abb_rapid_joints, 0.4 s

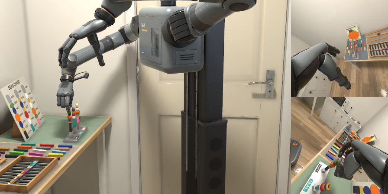R joints -21 78 -2 112 109 -49 -64, 398 -384 153, 2 5 -100, 48 88 6, 10, tips 17 28 108, 26 65 109, 6 44 75, -13 40 66. L joints 78 117 -65 128 -88 56 -143, 463 273 471, 6 -1 -100, -100 0 -6, 96, tips 17 13 122, 29 -106 123, 6 -107 125, -18 -107 121. Torso joints 804. Base. Camera 722 1417 639, -36 -90 -23, -93 38 -2
T_ROB_R: MoveAbsJ [-21.4,78.2,-2.5,111.5,109.4,-48.8,-64.5], vmax, fine, tool0;
T_ROB_R: g_MoveTo 10.0;
T_ROB_R: Set_thumb [17.3,27.8,107.7];
T_ROB_R: Set_index [25.6,64.9,109.4];
T_ROB_R: Set_middle [5.6,43.7,74.8];
T_ROB_R: Set_ring [-13.1,39.9,66.3];
T_ROB_L: MoveAbsJ [78.0,117.4,-65.0,127.7,-87.5,56.0,-143.0], vmax, fine, tool0;
T_ROB_L: g_MoveTo 96.0;
T_ROB_L: Set_thumb [16.9,12.6,122.0];
T_ROB_L: Set_index [29.1,-106.0,123.5];
T_ROB_L: Set_middle [5.6,-106.9,124.6];
T_ROB_L: Set_ring [-18.0,-107.0,121.0];
Set_torso [804.4];
Set_base [0.0,0.0,0.0];

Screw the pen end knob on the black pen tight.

T_ROB_R: MoveAbsJ [5.3,70.9,-18.3,97.7,109.5,-86.2,-98.9], vmax, fine, tool0;
T_ROB_R: Set_index [26.0,64.9,109.4];
T_ROB_R: Set_middle [5.6,43.6,75.0];
T_ROB_R: Set_ring [-13.2,40.2,66.0];
T_ROB_L: MoveAbsJ [78.2,117.9,-65.0,127.8,-87.0,56.0,-143.4], vmax, fine, tool0;
Set_torso [803.3];
Set_base [0.0,-0.2,0.0];
